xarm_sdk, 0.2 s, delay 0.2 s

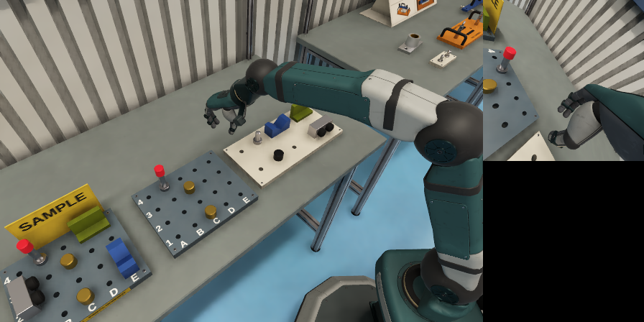R 536 -404 138, -4 -8 -100, 82 -57 2, 39, tips 15 20 124, 24 74 125, 7 74 125. Base. Camera 504 227 733, -2 -65 -76, -100 3 1
arm.set_servo_cartesian([535.8, -403.5, 138.1, 179.0, 5.2, 55.4])
arm.set_gripper_position(341)
arm.move_thumb(15.3, 20.1, 124.3)
arm.move_index(23.6, 73.7, 125.3)
arm.move_middle(6.5, 73.5, 125.2)
base.move(0.0, 0.0, 0.0)

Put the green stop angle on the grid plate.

arm.set_servo_cartesian([450.4, -467.3, 130.6, 179.6, 8.5, 50.2])
arm.set_gripper_position(340)
arm.move_thumb(14.5, 20.3, 124.3)
arm.move_index(23.6, 73.8, 125.3)
arm.move_middle(6.5, 73.4, 125.3)
